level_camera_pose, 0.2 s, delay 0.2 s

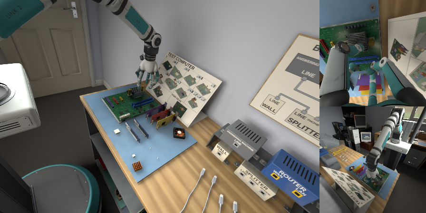R -1 461 778, 0 100 -1, 92 0 -40, 69, tips 0 -47 147, -11 4 123, 24 33 147, -23 32 147, -58 -19 154. Base. Camera 581, 11 62 77, 99 -17 0
R500615444500600499592500460069t500500500i500500500m500500500r500500500l500500500 B500500500

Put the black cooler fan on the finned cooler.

R516612422500600500596500471077i492502490m504505500r496505500l486495497
